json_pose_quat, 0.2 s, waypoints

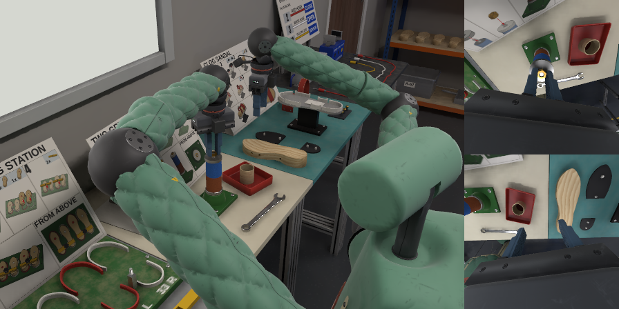R 498 -625 1077, 0 0 -100, 0 -100 0, 66. L 565 -390 1033, 1 0 -100, -70 -72 -1, 16. Camera 144 668 1681, 28 -82 -50, -94 -33 1
{"right": {"position": [0.498, -0.625, 1.077], "rotation": [0.001, 1.000, 0.000, -0.001], "gripper": 0.066}, "left": {"position": [0.565, -0.390, 1.033], "rotation": [0.003, -0.927, 0.375, -0.003], "gripper": 0.016}}

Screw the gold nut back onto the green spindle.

{"right": {"position": [0.497, -0.625, 1.077], "rotation": [-0.001, 1.000, 0.000, -0.001]}, "left": {"position": [0.565, -0.389, 1.033], "rotation": [-0.001, -0.811, 0.585, 0.001], "gripper": 0.009}}
